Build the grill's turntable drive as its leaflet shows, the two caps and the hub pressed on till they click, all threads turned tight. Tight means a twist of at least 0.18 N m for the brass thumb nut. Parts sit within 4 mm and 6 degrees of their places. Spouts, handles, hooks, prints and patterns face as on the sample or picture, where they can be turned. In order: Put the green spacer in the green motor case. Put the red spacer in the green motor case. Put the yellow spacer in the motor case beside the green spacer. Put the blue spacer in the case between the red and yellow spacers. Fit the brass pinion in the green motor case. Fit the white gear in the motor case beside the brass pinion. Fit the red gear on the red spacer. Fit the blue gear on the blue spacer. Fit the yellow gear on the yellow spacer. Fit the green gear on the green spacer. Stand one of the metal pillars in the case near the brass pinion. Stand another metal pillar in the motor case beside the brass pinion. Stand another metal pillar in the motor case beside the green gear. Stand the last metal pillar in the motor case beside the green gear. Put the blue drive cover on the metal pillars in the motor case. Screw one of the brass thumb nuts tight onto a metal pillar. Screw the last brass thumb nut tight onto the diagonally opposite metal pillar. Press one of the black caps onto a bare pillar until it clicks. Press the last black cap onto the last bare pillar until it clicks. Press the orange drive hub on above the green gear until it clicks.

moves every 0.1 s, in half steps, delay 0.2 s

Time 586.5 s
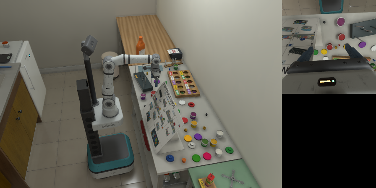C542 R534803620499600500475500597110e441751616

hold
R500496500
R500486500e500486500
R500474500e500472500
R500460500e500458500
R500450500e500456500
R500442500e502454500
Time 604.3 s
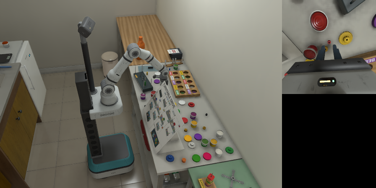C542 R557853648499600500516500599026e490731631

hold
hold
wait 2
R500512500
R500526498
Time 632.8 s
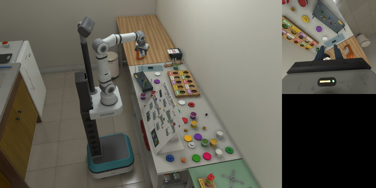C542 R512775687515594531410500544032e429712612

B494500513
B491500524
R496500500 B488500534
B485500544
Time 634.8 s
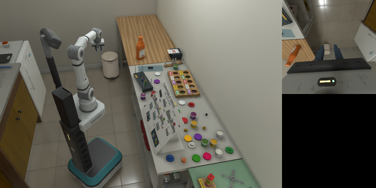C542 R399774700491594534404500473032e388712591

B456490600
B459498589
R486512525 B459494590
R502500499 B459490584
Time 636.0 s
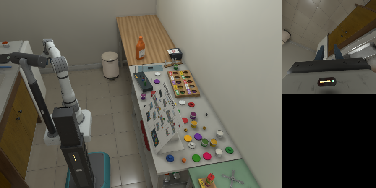C542 R303775643471594518447500415032e369712553

B485492538
B487491532
B490490526
R514494497 B494490520
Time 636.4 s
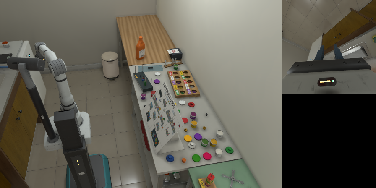C542 R294775628470594515456500410032e369712545

B497490515
B496490507
R504498500500502500500 B492490496
B485490483
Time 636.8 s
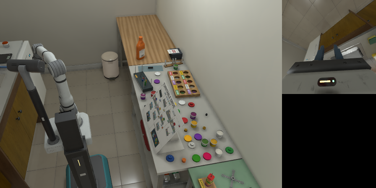C542 R292775623469594514459500409032e369712542

B476491465
R500500498 B468492445
B461494423
R504500500 B455496406
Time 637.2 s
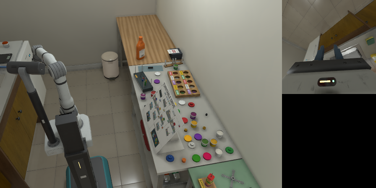C542 R294775616469594514459500409032e371712537

R502500502 B449498393
B445500382
B442502376
B442503372
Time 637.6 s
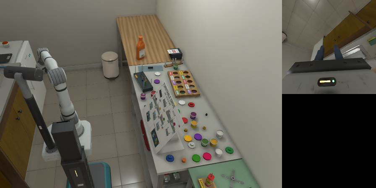C542 R311775609471594518447500415032e375712521

B443505371
B445506375
B447508381
B451509392
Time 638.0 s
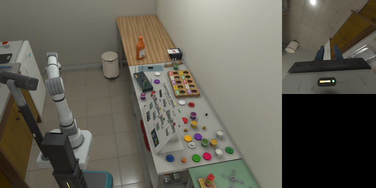C542 R335775597476594524430500428032e379712498

B458508405
B464511423
R500502504 B469514449
R482498496 B478512470
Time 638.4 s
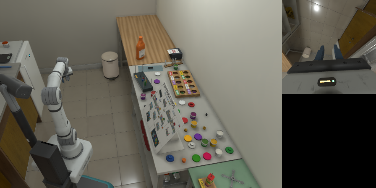C542 R362775585482594529415500447032e380712477

B489511489
R511504507
hold
hold
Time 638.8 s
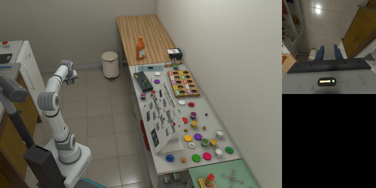C542 R370774578484594531411500455032e378712467

hold
hold
hold
hold
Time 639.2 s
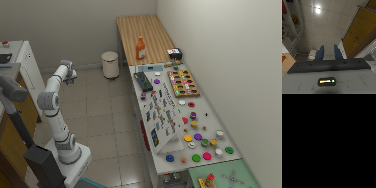C542 R368775578485594531411500455032e378712467

hold
hold
hold
B501500499
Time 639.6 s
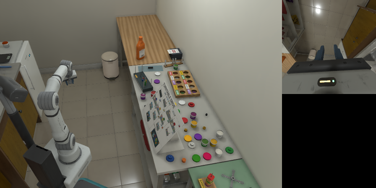C542 R368775578485594531411500455032e378712467

B504500494
B509500485
B515500474
B522499459
